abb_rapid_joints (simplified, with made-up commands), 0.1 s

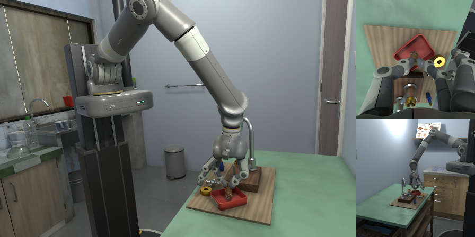R joints 1 60 31 103 -60 43 -156, 520 207 89, -8 -3 -100, -90 -43 8, 1, tips 0 -14 175, 30 92 177, 0 10 178, -30 102 174. Torso joints 892. Base. Camera 980 -363 473, -77 61 -20, 63 77 -8
MoveAbsJ [1.0,60.4,31.2,102.6,-60.2,43.1,-156.2], v10, fine, tool0;
g_MoveTo 1.1;
Set_thumb [0.0,-13.9,174.7];
Set_index [30.3,92.4,177.2];
Set_middle [0.0,10.5,177.6];
Set_ring [-30.3,101.5,174.3];
Set_torso [892.2];
Set_base [0.0,0.0,0.0];

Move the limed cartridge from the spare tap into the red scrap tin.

MoveAbsJ [0.6,61.4,30.6,102.1,-60.7,42.3,-155.6], v80, fine, tool0;
g_MoveTo 0.0;
Set_thumb [0.0,-2.9,170.7];
Set_index [30.3,93.4,177.2];
Set_middle [0.0,-10.5,167.6];
Set_ring [-30.3,106.8,171.1];
Set_base [0.1,0.0,0.0];
